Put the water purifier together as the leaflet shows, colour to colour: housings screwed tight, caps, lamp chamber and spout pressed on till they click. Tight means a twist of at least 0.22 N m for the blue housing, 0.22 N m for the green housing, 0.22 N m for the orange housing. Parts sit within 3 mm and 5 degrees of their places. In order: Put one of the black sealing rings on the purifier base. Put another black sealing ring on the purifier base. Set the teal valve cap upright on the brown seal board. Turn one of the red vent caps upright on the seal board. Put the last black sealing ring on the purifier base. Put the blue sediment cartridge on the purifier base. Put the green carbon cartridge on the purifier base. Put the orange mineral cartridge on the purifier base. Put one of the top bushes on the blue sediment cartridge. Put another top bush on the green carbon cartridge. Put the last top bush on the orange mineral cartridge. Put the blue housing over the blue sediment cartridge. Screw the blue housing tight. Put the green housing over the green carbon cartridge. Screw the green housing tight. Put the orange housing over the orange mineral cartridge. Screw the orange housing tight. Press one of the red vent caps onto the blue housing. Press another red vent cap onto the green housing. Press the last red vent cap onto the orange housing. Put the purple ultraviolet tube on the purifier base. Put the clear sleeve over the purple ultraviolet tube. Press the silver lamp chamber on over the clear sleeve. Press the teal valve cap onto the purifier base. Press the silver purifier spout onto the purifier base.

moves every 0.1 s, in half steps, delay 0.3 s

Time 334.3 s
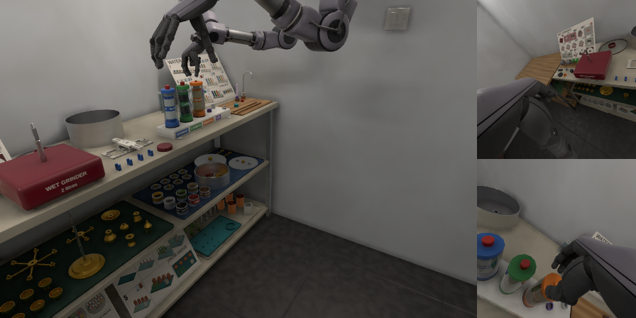C525 R449550577500600500421500562032t515523624i523571625m505571625r489540566l473537560e546516577 L472518412500600500594500535096t515512623i526395624m505394625r484394622l460398603e556508455

R563528582500532500500
R565530584500532500500
R565530586501532498500
R562528584501532498500
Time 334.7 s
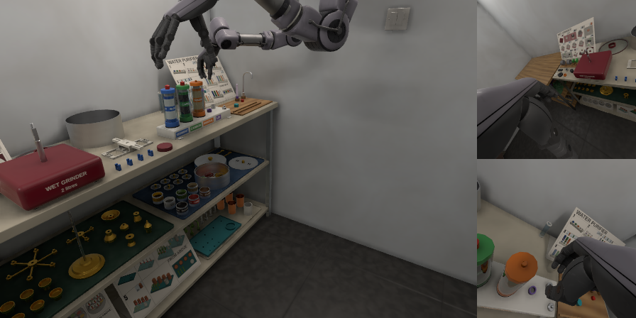C525 R462556595500600499438501578033t515523624i523571625m505571625r489540566l473537560e556514593 L472518412500600500594500535096t515512623i526395624m505394625r484394622l460398603e556508455

R564528585500532500500
R563528582500532500500
R563530582500532500500
R559530585500532500500
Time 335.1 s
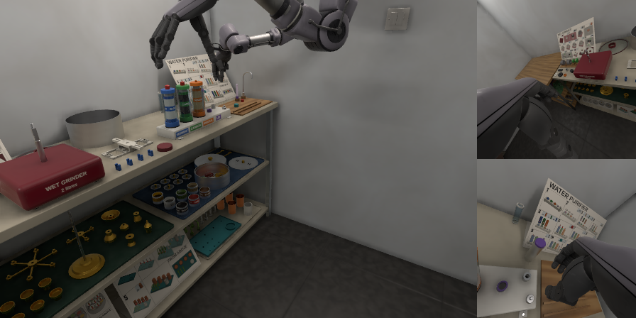C525 R475562612500600499457501590033t515523624i523571625m505571625r489540566l473537560e564507610 L472518412500600500594500535096t515512623i526395624m505394625r484394622l460398603e556508455

R558532586501532498500
R552536587501532498500
R545540587500532500500
R537544592500532500500
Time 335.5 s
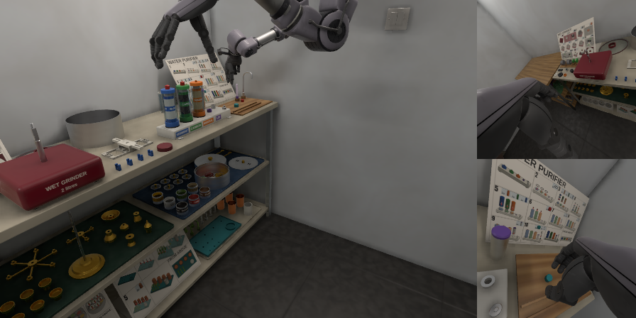C525 R488569630500600499480501598033t515523624i523571625m505571625r489540566l473537560e569496626 L472518412500600500594500535096t515512623i526395624m505394625r484394622l460398603e556508455

R528546593500532500500
R520550593500532500500
R516552592501532498500
R513550585501530498500
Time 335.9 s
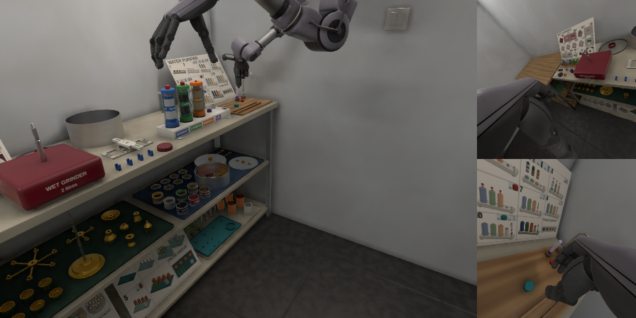C525 R497577649500600499503501600033t515523624i523571625m505571625r489540566l473537560e568488636 L472518412500600500594500535096t515512623i526395624m505394625r484394622l460398603e556508455

R510548576500526500500
R509542556500520500500
R507536533500514500500
R504522512
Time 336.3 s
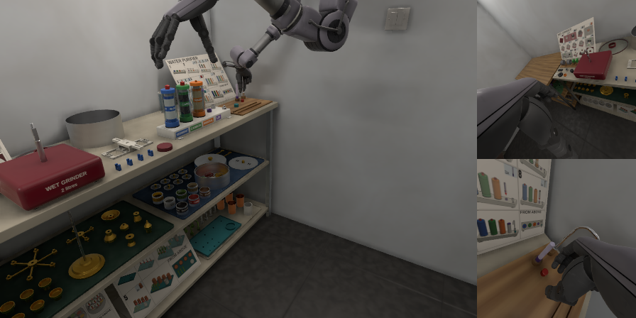C525 R501588668500600498525502597033t515523624i523571625m505571625r489540566l473537560e560489637 L472518412500600500594500535096t515512623i526395624m505394625r484394622l460398603e556508455

hold
hold
hold
R497516501503502499500
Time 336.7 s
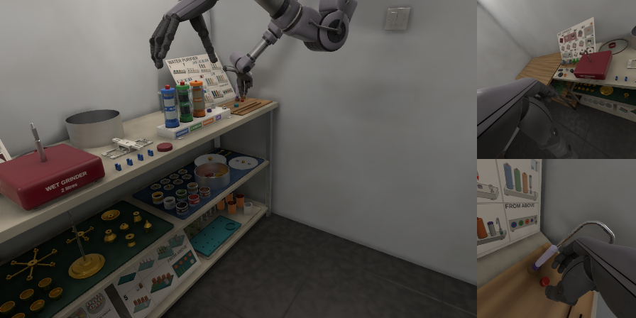C525 R502594674500600498533502594033t515523624i523571625m505571625r489540566l473537560e555493633 L472518412500600500594500535096t515512623i526395624m505394625r484394622l460398603e556508455

R497532501506502499500
R498538496
R499532497t500502500i500498500m500498500
R499522502t500505500i499495500m500495500
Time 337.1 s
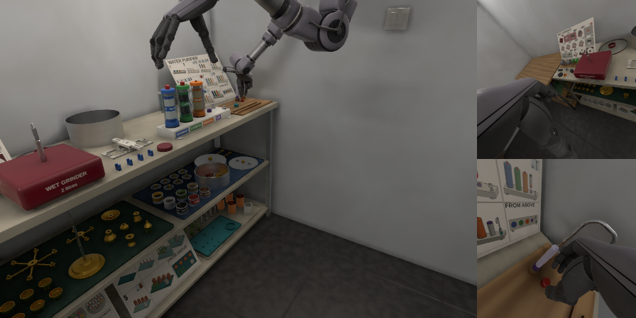C525 R501596674500600499534501594033t515523624i523571625m505571625r489540566l473537560e554494632 L472518412500600500594500535096t515512623i526395624m505394625r484394622l460398603e556508455

R499514502i499495500m500495500
Rt500505499i500498499m500498499r500500499l500500499
Rt500501500i500498500m500499500r500499500l500501500
Rt500501500i500498500m500498500
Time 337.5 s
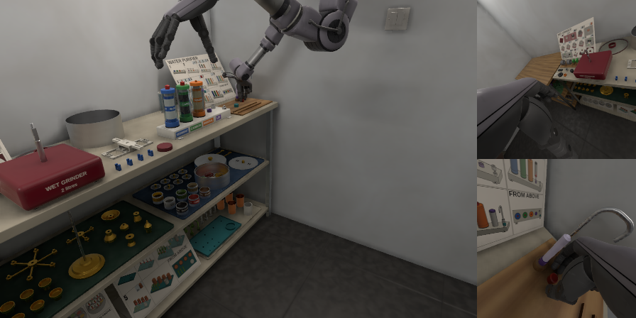C525 R501602674500600500534500594027t515526624i522568626m505568626r489540566l473537560e550500625 L472518412500600500594500535096t515512623i526395624m505394625r484394622l460398603e556508455

Rt501505499i500496499m500496499r500500498l500500499
Rt500501500i500499500m500498500r500501500l500499500
R500500500t500503500i500496500m500496500
Rt500502501i500498501m500496501r500500501l500500501
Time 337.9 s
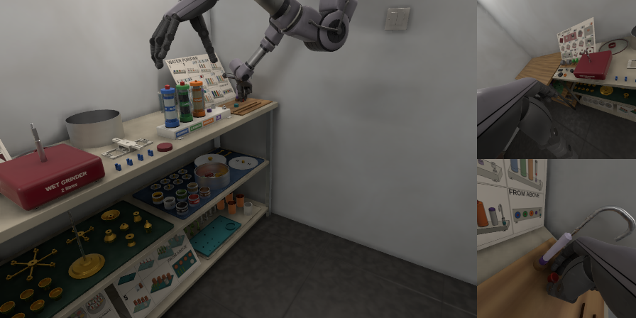C525 R501603674500600501534499594021t515529624i522565625m505565625r489540566l473538560e549500625 L472518412500600500594500535096t515512623i526395624m505394625r484394622l460398603e556508455

Ri500496500m500495500
Rt500499500i500495500m500495500
Rt500503499i500498499m500498499
R500498500t501509497i500497499m500498498r500500498l500500498
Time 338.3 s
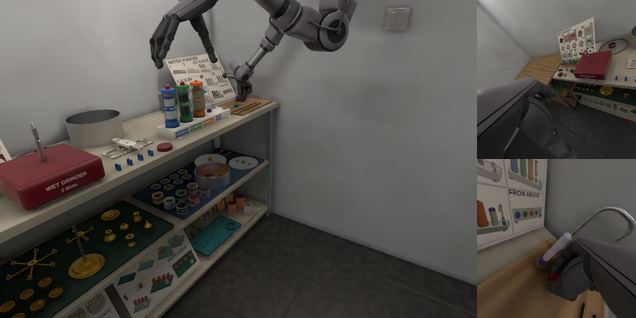C525 R501603674500600501534499594015t515532624i522562625m505561626r489541566l473537560e549500625 L472518412500600500594500535096t515512623i526395624m505394625r484394622l460398603e556508455

R499486494500498500500t501515496i500497499m500497498r500500497
R496468488500496500500t501514496i500495499m500495498l500500497
R490454467500492500500i499493498r500500497
R484448441498488499500t501511497m500493497r500500497l500500498
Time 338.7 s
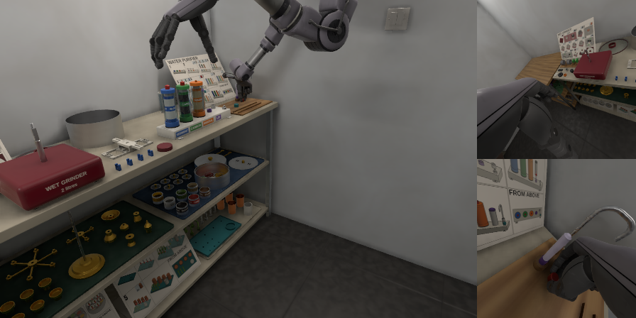C525 R501602674500600501534499594012t515532624i522561625m505559625r489540565l473538559e549500625 L472518412500600500594500535096t515512623i526395624m505394625r484394622l460398603e556508455

R478446421498486499500l500500498
R475446411500484500500r500500497l500500498
R474448409500482500500
R475450407498482499500m500494498r500501497l500501498
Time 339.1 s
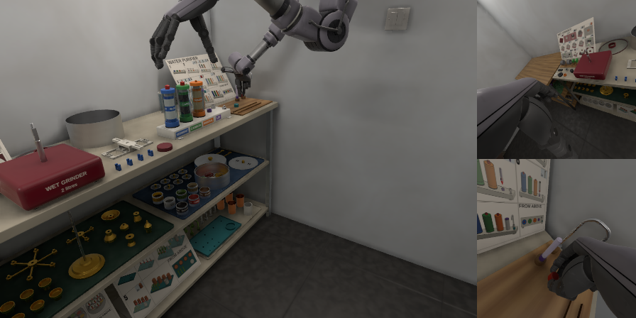C525 R499592665500600501527499596011t515534624i522561626m505559625r489540561l473538556e556496630 L472518412500600500594500535096t515512623i526395624m505394625r484394622l460398603e556508455

R472450407498484499500
R472448405498484499500
R471450406500482500500r500501498l500501498
R465452407500482500500
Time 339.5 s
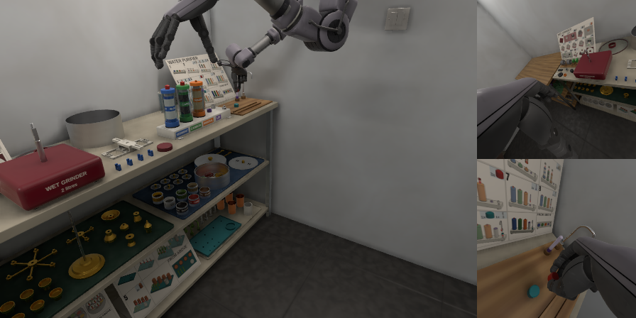C525 R493581646500600501515499599011t515534624i522561626m505559625r488541558l473538554e562495629 L472518412500600500594500535096t515512623i526395624m505394625r484394622l460398603e556508455

R460454409500482500500
R450454409498482499500
R445458413498484499500r500501500l500501499
R437462418499484502500
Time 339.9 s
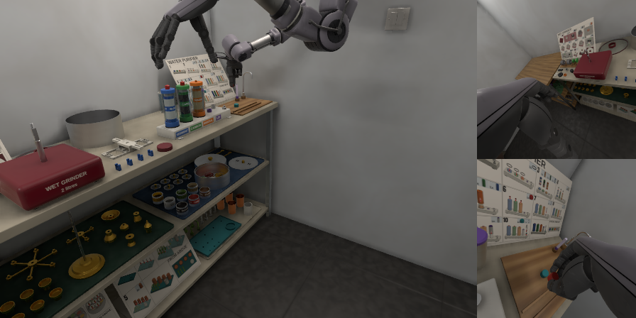C525 R487571627500600501503499600011t515533624i522561626m505559625r488542556l472539552e564501620 L472518412500600500594500535096t515512623i526395624m505394625r484394622l460398603e556508455

R431466419499482502500
R430468420500482500500
R429466422500482500500
R429468422500484500500
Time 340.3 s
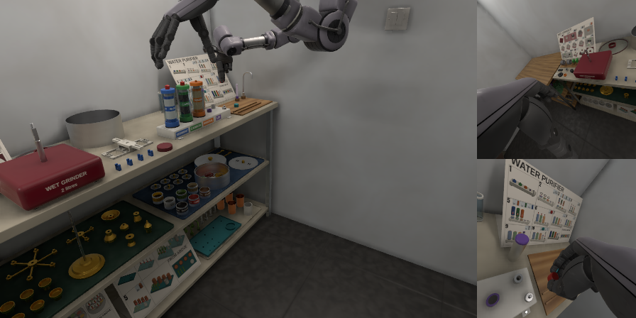C525 R475562609500600500490500600011t515533624i522561626m505559625r488543556l472540551e559510604 L472518412500600500594500535096t515512623i526395624m505394625r484394622l460398603e556508455

R434470425500484500500
R437472429500484500500
R448480441499486502500
R461492457499490502500
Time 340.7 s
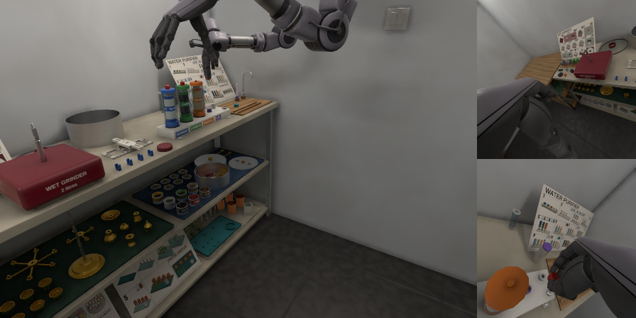C525 R460555593500600501478500598011t515533624i522561626m505559625r488543556l472540551e547515586 L472518412500600500594500535096t515512623i526395624m505394625r484394622l460398603e555508455

R477500473
R491502489
hold
hold
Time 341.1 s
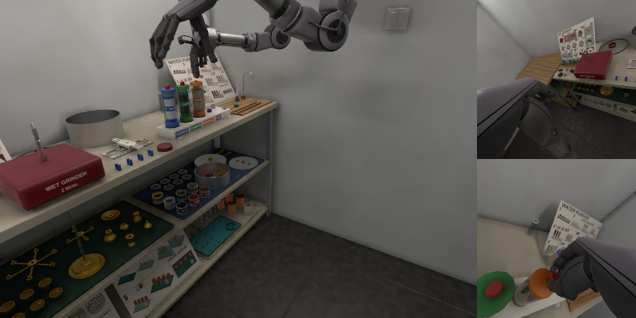C525 R450552582500600500470500595011t515533624i522561626m505559625r488543556l472540551e538515574 L472518412500600500594500535096t515512623i526395624m505394625r484394622l460398603e555508455

hold
R500502500
R500504500
R500506500
R500508500
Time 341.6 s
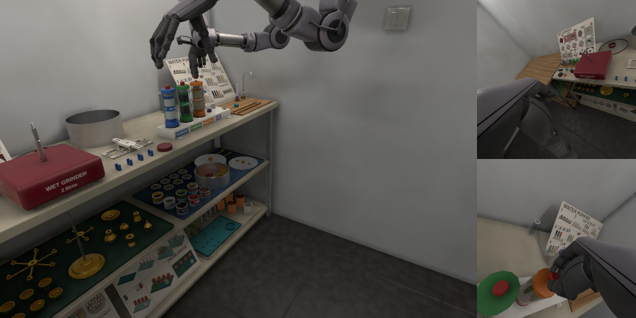C525 R450552581500600500470500595011t515533624i522561626m505559625r488543556l472540551e537515572 L472518412500600500594500535096t515512623i526395624m505394625r484394622l460398603e556508455

R502510501
R502510501
R500510500
hold
